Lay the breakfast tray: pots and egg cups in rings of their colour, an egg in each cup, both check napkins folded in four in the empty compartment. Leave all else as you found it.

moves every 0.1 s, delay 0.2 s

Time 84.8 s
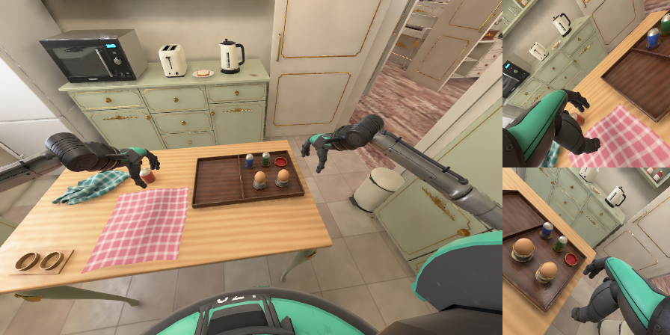C548 R557606353500600500470500595068t515505625i524588625m506589625r490540566l478539560e616568263 L418605335500600500495500400062t515492625i524415625m507415625r490460566l479461559e376545236 E492546

B503543500
B504550500
B504556500
B505559500
B505561500
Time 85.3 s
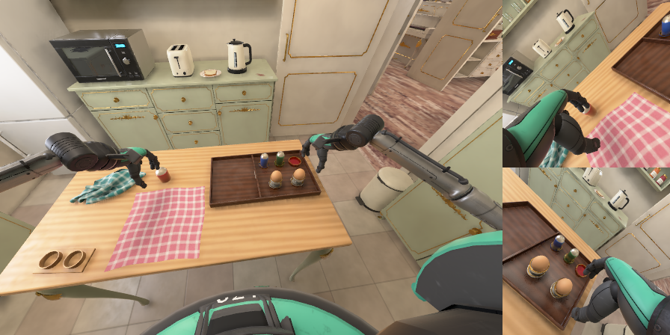C548 R557606353500600500470500595068t515505625i524588625m506589625r490540566l478539560e616568263 L418605335500600500495500400062t515492625i524415625m507415625r490460566l479461559e377545236 E492546

B505560500
B504558500
B504554500
B504549499
B504541499
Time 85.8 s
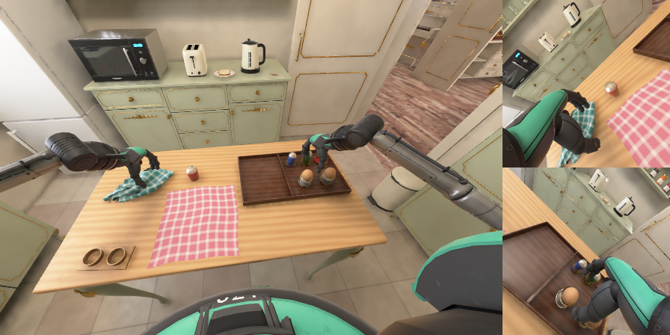C548 R557606353500600500470500595068t515505625i524588625m506589625r490540566l478539560e614568263 L418606335500600500495500400062t515492625i524415625m507415625r490460566l479461559e375545236 E492546

B503532500
B502521501
B500511500
hold
hold
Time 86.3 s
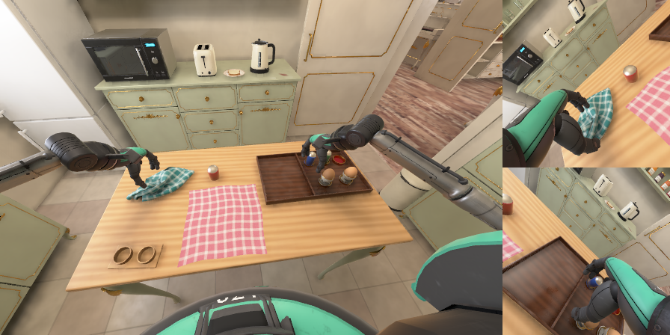C548 R557605353500600500470500595068t515505625i524588625m506589625r490540566l478539560e618568263 L419606335501600500495500400062t515492625i524415625m507415625r490460566l479461559e378545236 E492546

hold
hold
hold
hold
hold
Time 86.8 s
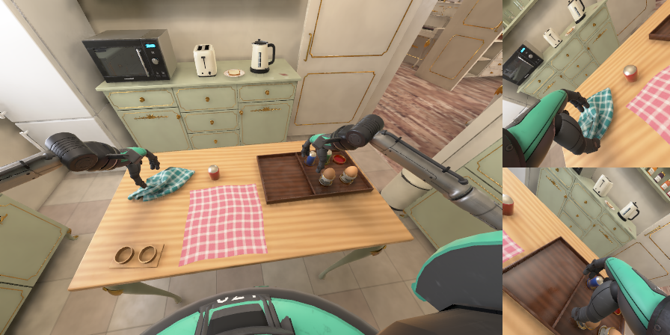C548 R557606353500600500470500595068t515505625i524588625m506589625r490540566l478539560e616568263 L418605335500600500495500400062t515492625i524415625m507415625r490460566l479461559e376545236 E492546

hold
R492500501500499500500t500498500i500502500m500502500 L494499499
R480501503500498500500 L486500498
R465502505500496500500t500499500 L476501496
R454502506500495500500 L471501495
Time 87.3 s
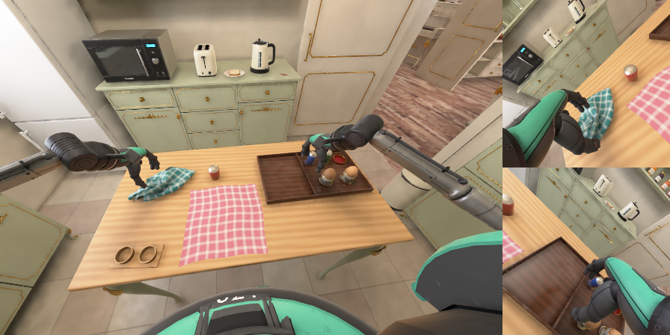C548 R555606353500600500469500595070t515504625i524589626m506590625r490540566l478539560e614570265 L416605335500600500495500400062t515492625i524415625m507415625r490460566l479461559e376545235 E492546

R447502507500495500500 L473500496
R444502508500494500500 L480500497
R444503508500494500500 L490500498
R444502508501494500500
R443502507501494500500
